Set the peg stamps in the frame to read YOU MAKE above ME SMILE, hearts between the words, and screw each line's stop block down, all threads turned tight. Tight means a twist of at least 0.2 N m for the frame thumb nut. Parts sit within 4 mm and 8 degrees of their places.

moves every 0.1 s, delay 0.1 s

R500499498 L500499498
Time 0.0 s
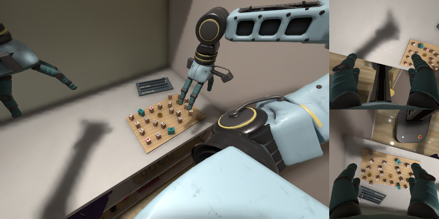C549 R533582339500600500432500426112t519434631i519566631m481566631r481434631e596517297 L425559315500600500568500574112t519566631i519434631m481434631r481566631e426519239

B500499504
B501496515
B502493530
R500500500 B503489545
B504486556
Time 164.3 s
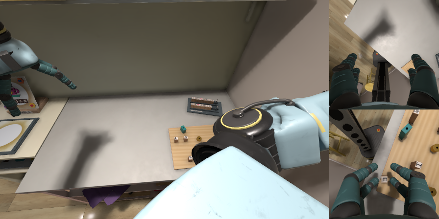C549 R589645306458588479456500590026t519479631i519521632m481521631r481479631e604527287 L424558315500600500568500574112t519566631i519434631m481434631r481566631e426519240

R501510499
R501514499
R501514499t500506500i500494500m500495500r500505500
R500511499
R500508499m500495500r500505500
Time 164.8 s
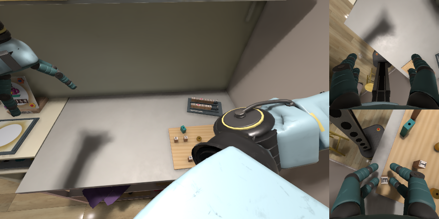C549 R589650307458588479455500590018t519483631i519517632m481518631r481482631e605531289 L424558315500600500568500574112t519566631i519434631m481434631r481566631e426519240

Rt500504498i500494498m500494498r500506498
R500502499t500501500i500499500m500498500r500502500
hold
R500499499
R499493501m500498500
R499485506500502500500
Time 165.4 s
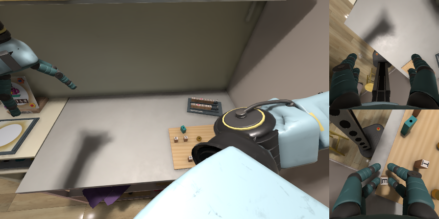C549 R589651307458588479455500590013t519485631i519515631m481516631r481484632e605532289 L424558315500600500568500574112t519566631i519434631m481434631r481566631e426519240

R497473521500506500500r500502500e494483500
R495465538500511500500m500497499r500503499e492481503
R492469553501514500500e493488511
R490478564501515501500e498502514
R489488570501516501500r500503499e504518513
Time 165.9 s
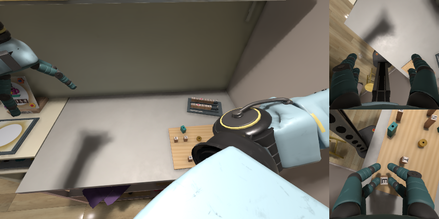C549 R588641320457589484466501594013t519485631i519515631m481516632r481484632e603526291 L424558315500600500568500574112t519566631i519434631m481434631r481566631e426519240

R489494572501516501500e507528513
R490497572500516501500m500497499e506533516
R490498573501516500500r500504499e504535521
R489498573501517500500e499532528
R489499573501517500500r500504499
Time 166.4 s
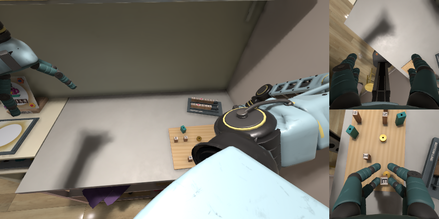C549 R583639349453588493487501599013t519485631i519515631m481516632r481484632e604538299 L424558315500600500568500574112t519566631i519434631m481434631r481566631e426519240

R489499573501517500500m500496498r500504498
R490499573501516500500
R490499569501516499500
R491499561501515499500
R493500544501512499500
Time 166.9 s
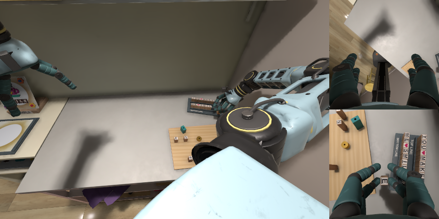C549 R580639378453588503509501600013t519485631i519515631m481516631r481485631e598547314 L424558315500600500568500574112t519566631i519434631m481434631r481566631e426519239

R496500527502508500500
R498500513m500495499r500504499
hold
Rr500505499
hold
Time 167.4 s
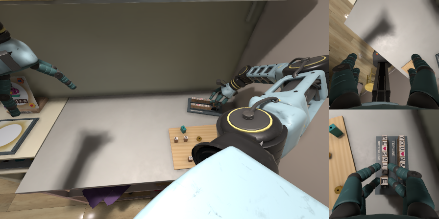C549 R578639388453588508518500598013t519485631i519515631m481515631r481484631e596550318 L424558315500600500568500574112t519566631i519434631m481434631r481566631e426518239

hold
hold
hold
R499508498
R498517499500501500500r500505498
R497523499
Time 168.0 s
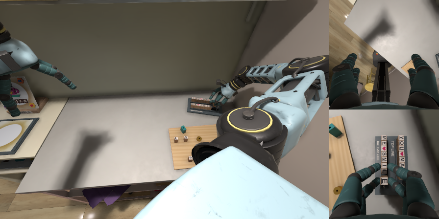C549 R578641388453588509518500598013t519485631i519515631m481515631r481485631e595551319 L424558315500600500568500574112t519566631i519434631m481434631r481566631e426518239

R498523499m500495498
R498519499500500499500m500494498r500505498
R499514499t500494500i500505500m500500499r500500499
R500509498t500493500i500506500m500502499r500498499
R500505498m500503499r500497499
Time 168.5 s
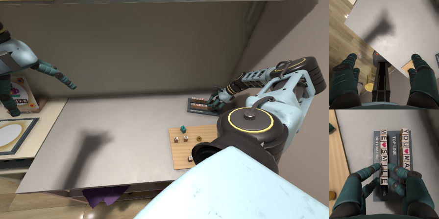C549 R577649388454588508518500598018t519482631i519517631m481516631r481484631e592554323 L424558315500600500568500574112t519566631i519434631m481434631r481566631e426518239

Rm500503499r500497499
Rm500504500r500497500
Rm500503501r500497501
hold
hold
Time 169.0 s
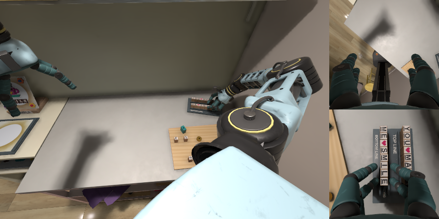C549 R577650388454588509518500598026t519479631i519521631m481521631r481479631e592554323 L424558315500600500568500574112t519566631i519434631m481434631r481566631e426518239

hold
hold
R500498498
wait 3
R499492498500499500500
R499486498500496500500t500501500i500498500m500499500r500501500
R496482495500490500500t500505499i500493498m500494499r500506499
R492481492500483499500t500501500i500499500m500499500r500501500
R487486487500478498500t500501500i500501500
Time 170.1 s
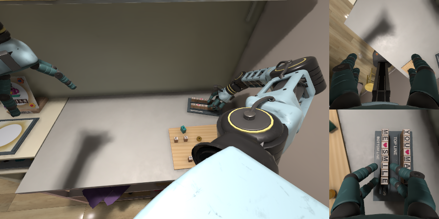C549 R577646387454588506512500599020t519481631i519517631m481518631r481482631e593552322 L424558315500600500568500574112t519566631i519434631m481434631r481566631e426518239

R483491484500475498500t500499500m500501500
R480496481500474498500
R479498480500474498500
R479499480500474498500
R479499480501474498500
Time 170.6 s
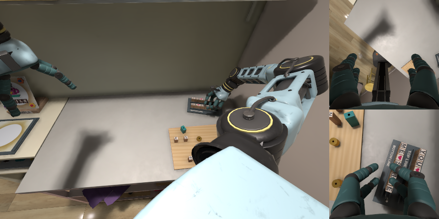C549 R570644381457590490478500598023t519480631i519519631m481519631r481481631e593551322 L424558315500600500568500574112t519566631i519434631m481434631r481566631e426518239

R479499480501474498500
R479499480501474498500
R480499480501474498500
R480499480501473499500
R480499480501473499500
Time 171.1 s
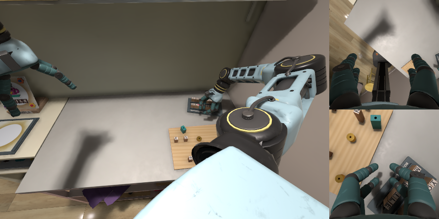C549 R561644373466591477444500583023t519480631i519519631m481519631r481481631e593551322 L424558315500600500568500574112t519566631i519434631m481434631r481566631e426518239

R480499480501474499500
R480499480501474499500
R481499480501474499500
R481499480502474499500
R481499481502474499500
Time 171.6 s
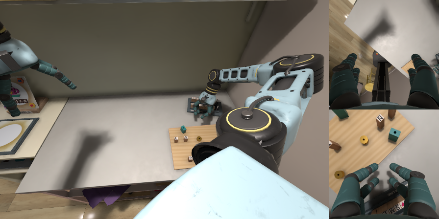C549 R554644365478592468418500557023t519480631i519519631m481519631r481481631e592551323 L424558315500600500568500574112t519566631i519434631m481434631r481566631e426518239

R481499481502474499500
R481499481502474499500
R481500481502474499500
R482500481502474499500
R482499482502474500500
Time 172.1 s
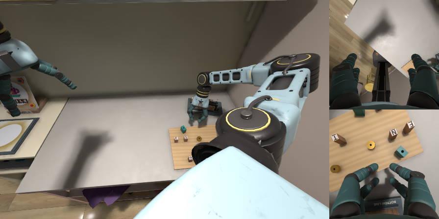C549 R546644358492594466403500523023t519480631i519519631m481519631r481481631e590551325 L424558315500600500568500574112t519566631i519434631m481434631r481566631e426518239

R481499482502473500500
R481499482502474500500
R482499482502474500500
R482499482502474501500
R482500482502474501500
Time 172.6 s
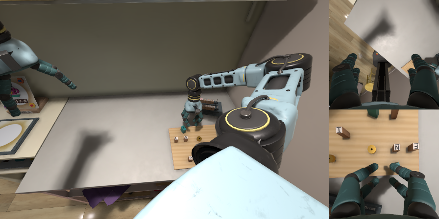C549 R539644351504595468401500486023t519480631i519519631m481519631r481481631e588553327 L425558315500600500568500574112t519566631i519434631m481434631r481566631e426518239

R483500484502474501500
R485501486502476501500
R489503490502482500500
R494505493501488500500
hold
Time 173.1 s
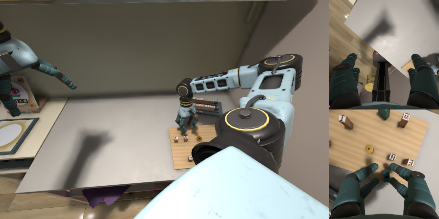C549 R534645346513595473410500456023t519480631i519519631m481519631r481481631e585555330 L425558315500600500568500574112t519566631i519434631m481434631r481566631e426518239

R499502497
hold
hold
hold
R500505499m500501500
R500510499500501500500
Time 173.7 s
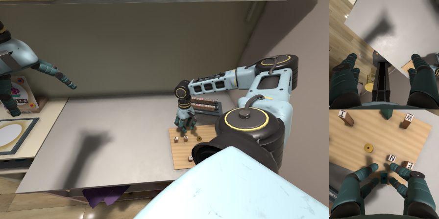C549 R533646345514595474412500452023t519480631i519519631m481519631r481481631e585555330 L425558315500600500568500574112t519566631i519434631m481434631r481566631e426518239

R500514499
R500514499t500505500i500495500m500495500r500504500
R500512499m500495500
R500508498r500504500
R500505498t500503499i500495498m500495498r500505498
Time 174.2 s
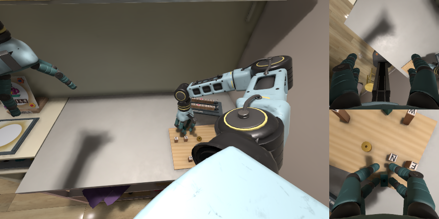C549 R533651345514595473412500453015t519485631i519516631m481516631r481483631e583557332 L425558315500600500568500574112t519566631i519434631m481434631r481566631e426518239

Rt500505498i500491497m500491497r500510497
Rt500507497i500489495m500488495r500512495
R500498499r500512496
R502492500500499500500t500496502i500507503m500500501r500500501
R505484503500497500500i500509504
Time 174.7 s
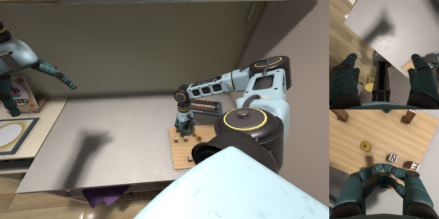C549 R533652345514595474412500453000t519491628i519506627m481515630r481485630e583557332 L425558315500600500568500574112t519566631i519434631m481434631r481566631e426518239

R516473513500492500500
R528465523500487500500r500502500
R539467532500483500500m500498500
R547475538500480500500r500503499e514493487 Le502501502
R550485541500479500500m500497499
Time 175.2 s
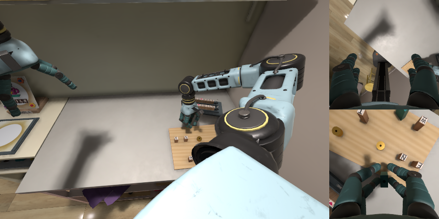C549 R542641354517595476420500441012t519486631i519514631m481516632r481484632e588552327 L425558315500600500568500574112t519566631i519434631m481434631r481566631e426518239

R551491543500479500500m500497499r500503499
R552495543501479499500r500503499
R552496543501479499500m500497499
R552497543501479499500m500496499
R552497543501479499500r500504499
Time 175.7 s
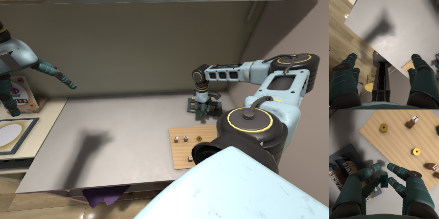C549 R563638371523596482440499420012t519486631i519514631m481516632r481484632e590551325 L424558315500600500568500574112t519566631i519434631m481434631r481566631e426518239

R552497544501479499500
R551497544501479499500
R551497544501479499500m500496498
R549497542501479499500
R541497536501481499500m500495498r500505498
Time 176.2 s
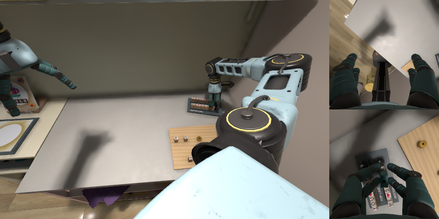C549 R584637390527596489465499406012t519486631i519514631m481515631r481484632e586553329 L424558315500600500568500574112t519566631i519434631m481434631r481566631e426518239

R531498527501484499500
R518498516
hold
R503499502
R501499499501499500500r500505498
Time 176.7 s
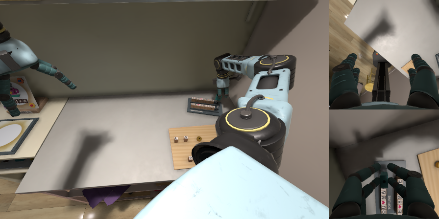C549 R594637399529595493481499402012t519486631i519514631m481515631r481485631e583555331 L424558315500600500568500574112t519566631i519434631m481434631r481566631e426518239

Rm500495498
Rm500494498
Rr500506498
hold
R499499499
R499500499501501500500
R499502499
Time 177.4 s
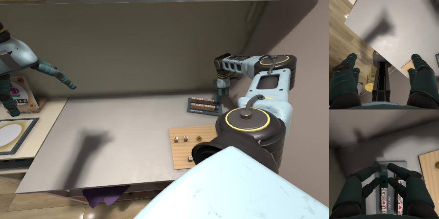C549 R594637399529596494482500402012t519486631i519514631m481515631r481485631e584555331 L424558315500600500568500574112t519566631i519434631m481434631r481566631e426518239

R500503498
R500505498500500500500
R500506498m500493498
R500506499r500507498
R500506499
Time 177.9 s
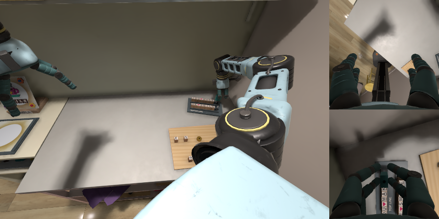C549 R594639399529596494481500402012t519486631i519514631m481515631r481485631e583556331 L424558315500600500568500574112t519566631i519434631m481434631r481566631e426518239

R500506499
R500506498
R500506498
R500506498
R500506498
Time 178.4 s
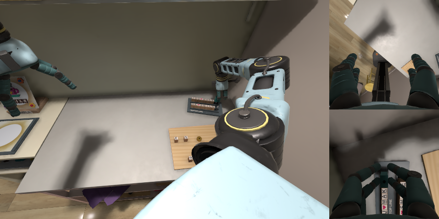C549 R594642399529596494481500402012t519486631i519514631m481515631r481485631e582557332 L424558315500600500568500574112t519566631i519434631m481434631r481566631e426518239

R500506498
R500507498r500508498
R499507498
R500507498m500492498
R500506498
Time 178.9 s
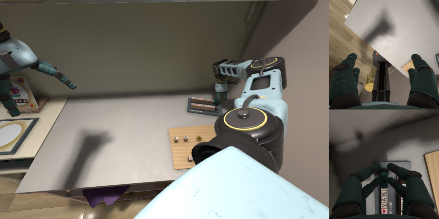C549 R594645399529596494481500402012t519486631i519514631m481515631r481485632e580558333 L424558315500600500568500574112t519566631i519434631m481434631r481566631e426518239

R500506498r500508497
R499506499
R499506499
R500506499m500492497
R500506498
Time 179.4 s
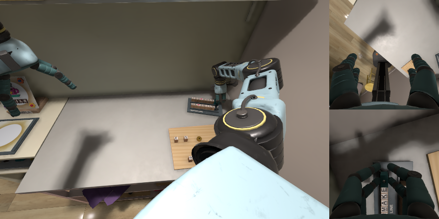C549 R594648399529596494481500402012t519486631i519514631m481515632r481485631e579560334 L424558315500600500568500574112t519566631i519434631m481434631r481566631e426518239

R500506498t500495500i500505500m500496497r500503497
R500505498t500493500i500507500m500500497r500500497
Rm500501497r500499497
Rm500501498r500499498
Rm500502500r500498500
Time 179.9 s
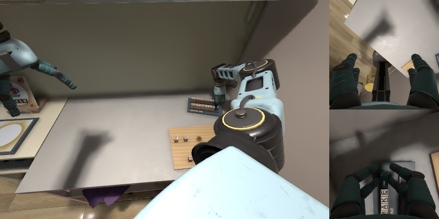C549 R594651399529596494481500402025t519479631i519520631m481516629r481484629e578561334 L424558315500600500568500574112t519566631i519434631m481434631r481566631e426518239

Rm500503501r500497501
Rm500504502r500496502
hold
hold
R500492498
R500484498
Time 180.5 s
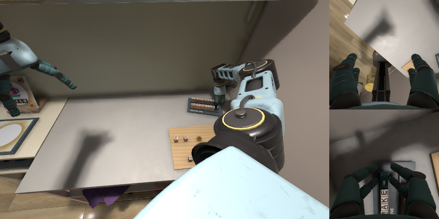C549 R594651399529596494481500402026t519479631i519521631m481520631r481479631e578561334 L424558315500600500568500574112t519566631i519434631m481434631r481566631e426518239

R500474498500500499500
R499469497500501498500
R496473491499501495500
R492482482499502492500
R484491465498502491500
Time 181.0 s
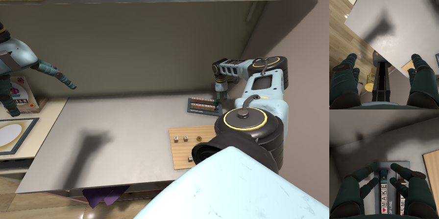C549 R593642398532595494481500402026t519479631i519521631m481521631r481479631e583556331 L424558315500600500568500574112t519566631i519434631m481434631r481566631e426518239

R477495449498503490500
R473497437497503490500e523487480
R471497430497503490500e520490482
R470498428497503490500e514493485
R469499428497504490500e509494490
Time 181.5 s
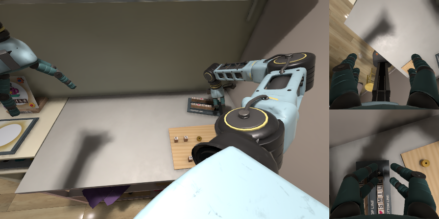C549 R584639377545589490477501403026t519479631i519521631m481521631r481479631e592550324 L424558315500600500568500574112t519566631i519434631m481434631r481566631e426518239

R469499427496504490500e504496495
R469499428496504490500e500500500 L500500498
R469499427496503490500e498503503
R469499427496503490500
R469499427496503490500
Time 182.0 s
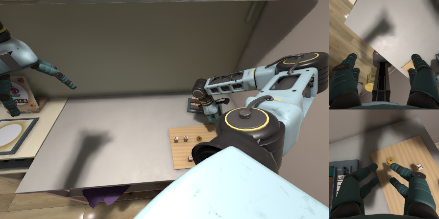C549 R572639349557581486473501404026t519479631i519521631m481521631r481479631e592550323 L424558315500600500568500574112t519566631i519434631m481434631r481566631e426518239

R470499428495504490500
R470499428495504490500
R470500429495504490500
R472504432496503490500
R475509439496503490500
